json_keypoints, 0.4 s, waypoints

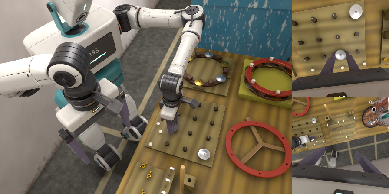R 470 -200 318, 0 0 -100, 0 -100 0, 128. L 454 81 24, 1 0 -100, 37 -93 0, 42. Base. Camera 782 -298 820, -50 41 -76, 72 69 -11
{"right": {"points": [470.0, -200.1, 438.1, 470.1, -126.0, 318.1, 469.9, -274.0, 318.0]}, "left": {"points": [453.4, 81.3, 144.2, 465.5, 52.3, 24.2, 442.6, 110.2, 24.1]}, "base": [0.0, 0.0, 0.000]}

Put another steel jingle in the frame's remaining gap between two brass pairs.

{"left": {"points": [451.6, 85.1, 166.2, 463.0, 57.2, 46.3, 441.0, 112.5, 46.1]}}
